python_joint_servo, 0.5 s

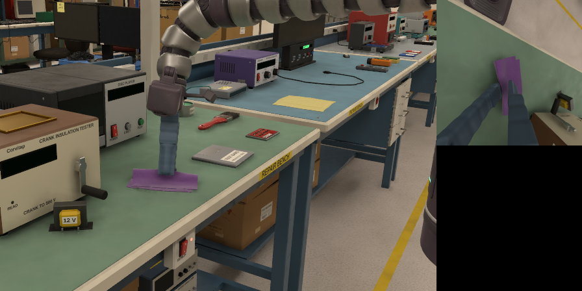R joints 1 33 0 0 21 30 -33, 693 110 30, -17 36 -92, -45 80 39, 20. Torso joints 353. Camera 59 1024 450, 46 -83 -31, -87 -49 4
arm.servo_j([0.025, 0.578, 0.003, 0.006, 0.362, 0.525, -0.569])
arm.gripper.move(0.020)
torso.move(0.353)

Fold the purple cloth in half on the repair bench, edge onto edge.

arm.servo_j([-0.043, 0.488, -0.027, 0.102, 0.156, 0.451, -0.441])
